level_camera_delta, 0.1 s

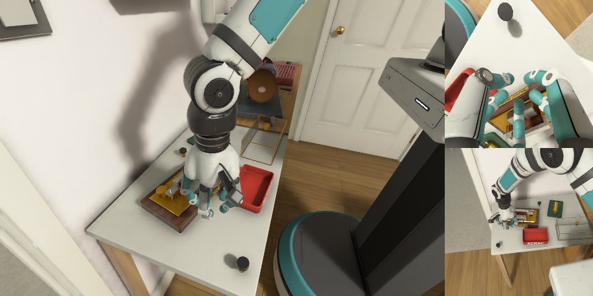R -13 352 292, 0 100 -1, -84 1 54, 35, tips 0 -25 147, 25 -8 147, 15 20 146, -15 21 147, -24 -8 147. Camera 443, 1 59 81, 100 -2 0

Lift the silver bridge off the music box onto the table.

R474487540500500500500t500500500i500500500m501501500r499501500l500500500
